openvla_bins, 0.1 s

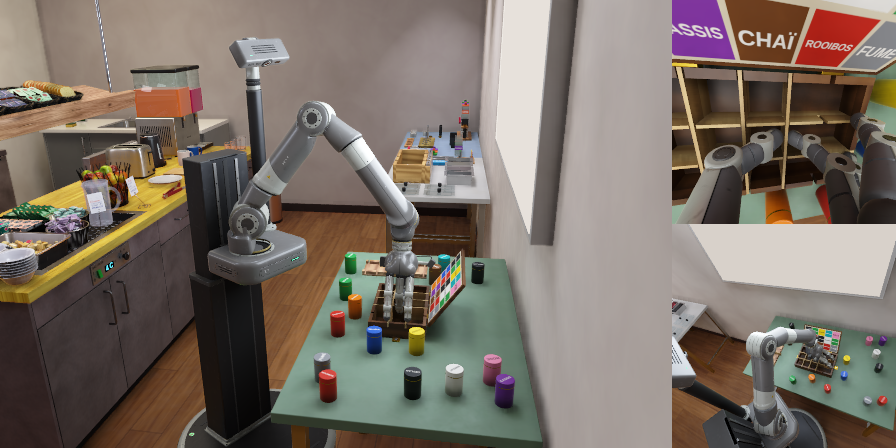R 198 251 1748, -1 99 15, -20 14 -97, 3, tips 0 -13 175, 30 95 176, 0 13 178, -30 95 176. Base. Camera 864, -3 -94 -33

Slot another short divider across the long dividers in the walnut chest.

127 118 125 128 127 127 28 128 128 128 128 139 122 128 128 128 128 132 125 128 128 128
